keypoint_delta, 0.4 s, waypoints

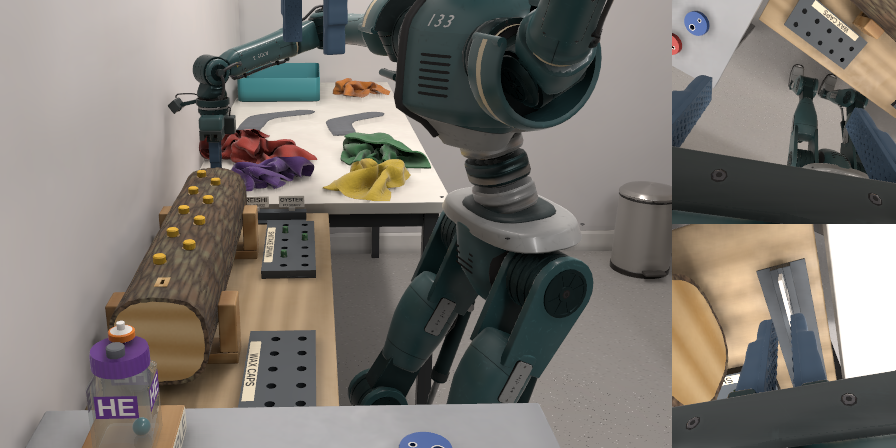R -259 450 1616, 0 100 -1, -1 1 100, 13. L -25 89 836, 0 100 0, -39 0 92, 110. Base. Camera 571, 0 34 94, 100 0 0

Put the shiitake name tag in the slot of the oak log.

R502517499500500467494500534 L500500500 B500500500
